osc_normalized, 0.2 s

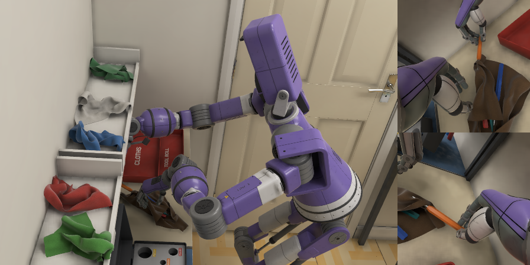R 657 -80 61, 0 0 -100, 53 85 0, 7, tips 15 35 125, 21 57 126, 4 57 126, -13 52 122. L 508 39 75, 0 0 -100, -100 9 0, 28, tips 15 -25 124, 21 -69 125, 4 -68 125, -13 -69 121. Base. Camera 472 1266 1305, -7 -80 -59, -100 1 9

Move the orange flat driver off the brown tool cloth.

[0.000, 0.000, 0.000, 0.000, 0.000, 0.000, 1.00, 0.000, 0.000, 0.000, 0.000, 0.000, 0.000, 0.000, 0.000, 0.000, 0.000, 0.000, 0.000, 0.019, -0.037, -0.003, -0.001, 0.000, 0.129, 0.41, 0.000, 0.000, 0.000, 0.000, 0.000, 0.000, 0.000, 0.000, 0.000, 0.000, 0.000, 0.000, 0.000, 0.000, 0.000]
